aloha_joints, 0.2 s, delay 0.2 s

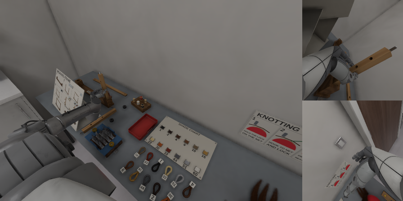R joints -14 68 51 135 81 -80 114, 468 -490 523, 59 69 -43, 55 -72 -42, 104, tips 9 -10 133, 25 112 135, 7 113 135, -11 113 131. L joints -4 58 -6 75 130 35 30, 546 801 152, 99 12 -1, 12 -99 8, 8, tips 16 -34 133, 18 -68 135, 7 -49 67, -11 -46 60. Torso joints 798. Base. Head 37 42. Camera 120 51 746, 60 44 -66, 59 -80 0
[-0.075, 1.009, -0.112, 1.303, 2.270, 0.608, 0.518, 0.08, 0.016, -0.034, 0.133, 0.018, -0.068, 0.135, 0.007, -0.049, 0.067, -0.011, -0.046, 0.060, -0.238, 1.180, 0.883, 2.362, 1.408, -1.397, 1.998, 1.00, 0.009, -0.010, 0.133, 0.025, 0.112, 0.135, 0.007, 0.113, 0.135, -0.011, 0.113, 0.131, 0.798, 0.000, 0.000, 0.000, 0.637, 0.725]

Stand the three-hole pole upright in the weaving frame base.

[-0.071, 1.001, -0.113, 1.293, 2.261, 0.604, 0.523, 0.00, 0.027, -0.054, 0.126, 0.020, -0.049, 0.128, 0.007, -0.048, 0.068, -0.011, -0.046, 0.061, -0.236, 1.182, 0.880, 2.362, 1.407, -1.396, 2.000, 1.00, 0.009, -0.010, 0.133, 0.025, 0.112, 0.135, 0.007, 0.113, 0.135, -0.011, 0.113, 0.131, 0.798, 0.000, 0.000, 0.000, 0.637, 0.726]
